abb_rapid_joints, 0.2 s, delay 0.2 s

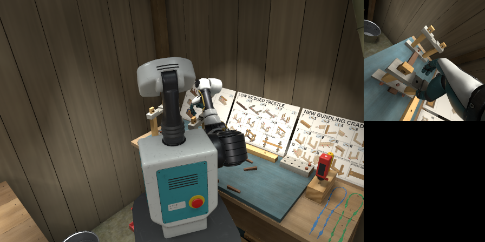R joints 62 10 60 27 -90 -47, 680 -277 264, 12 -13 -98, 72 69 0, 53, tips 15 13 124, 24 81 126, 7 81 125, -10 40 66, -22 39 59. Torso joints 422. Base. Camera -654 102 960, 87 -18 -47, -23 -97 -7
MoveAbsJ [61.9,10.4,60.0,27.2,-89.8,-47.0], vmax, fine, tool0;
g_MoveTo 52.7;
Set_thumb [15.3,13.0,124.4];
Set_index [24.0,80.7,125.5];
Set_middle [6.6,80.7,125.5];
Set_ring [-9.8,40.3,66.0];
Set_little [-21.5,39.2,59.1];
Set_torso [421.7];
Set_base [0.0,0.0,0.0];

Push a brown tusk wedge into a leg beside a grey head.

MoveAbsJ [64.8,10.3,59.8,26.8,-92.4,-46.1], vmax, fine, tool0;
g_MoveTo 52.4;
Set_thumb [15.3,13.1,124.4];
Set_index [24.0,80.5,125.5];
Set_middle [6.6,80.5,125.4];
Set_ring [-9.8,40.3,66.2];
Set_little [-21.4,39.2,58.5];
Set_base [-0.1,0.0,0.0];
